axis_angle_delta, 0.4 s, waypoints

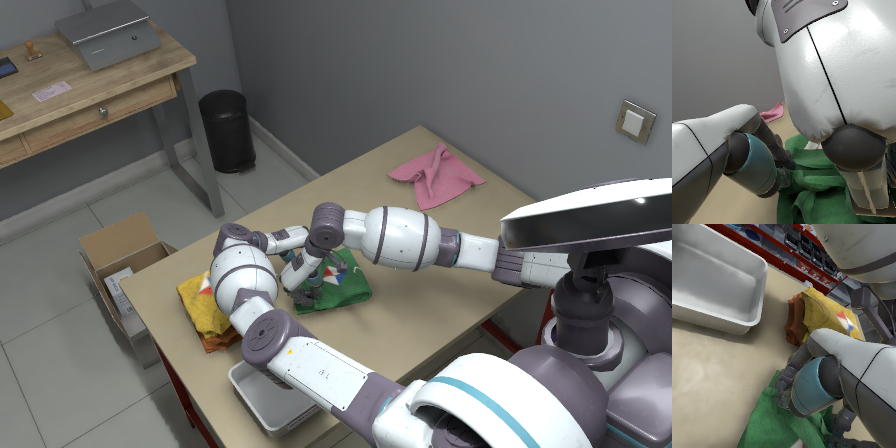R 721 -6 52, -1 -26 -97, 45 86 -24, 0, tips 21 50 153, 30 68 155, 6 63 154. L 823 -78 52, -4 -37 -93, 10 92 -37, 0, tips 19 -47 153, 32 -60 154, 6 -64 154. Base. Camera -140 536 1307, 57 -42 -70, -63 -77 -5

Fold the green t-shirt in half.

right position: 0.7 1.4 0.0; rotation: 0.19 -0.98 0.07 7.1; thumb: 0.3 2.7 -1.2; index: -0.1 -1.7 -0.7; middle: 0.1 -0.8 -0.4
left position: 0.5 0.8 0.0; thumb: 0.5 -2.6 -1.0; index: -0.4 1.7 -0.8; middle: 0.1 0.8 -0.4
base: 0.0 0.0 0.0
